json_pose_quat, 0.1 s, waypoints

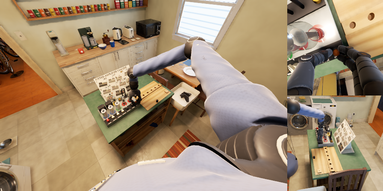R 747 -114 927, 0 0 -100, -5 -100 0, 14, tips 0 -19 177, 15 17 178, -15 16 178. Base. Head -17 49. Camera 149 -13 1725, 62 -20 -76, -29 -96 1
{"arm": {"position": [0.747, -0.114, 0.927], "rotation": [0.002, 1.000, -0.024, 0.002], "gripper": 0.014, "thumb": [0.000, -0.019, 0.177], "index": [0.015, 0.017, 0.178], "middle": [-0.015, 0.016, 0.178]}, "base": [0.000, 0.000, 0.000], "head": [-0.294, 0.847]}

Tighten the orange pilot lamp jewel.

{"arm": {"position": [0.746, -0.115, 0.927], "rotation": [0.002, 0.980, 0.200, 0.002], "gripper": 0.029, "thumb": [0.000, -0.026, 0.177], "index": [0.015, 0.025, 0.178], "middle": [-0.015, 0.026, 0.178]}, "head": [-0.290, 0.846]}
